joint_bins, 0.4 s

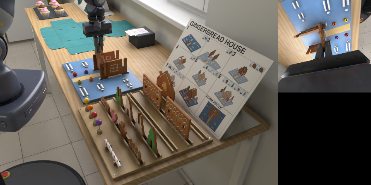R joints -51 38 93 0 49 -69, 331 342 123, 0 0 -100, -86 -51 0, 7. Torso joints 521. Base. Camera 578 -691 620, -6 82 -57, 100 8 1

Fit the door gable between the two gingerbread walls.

128 135 129 128 120 128 15 128 128 128 128
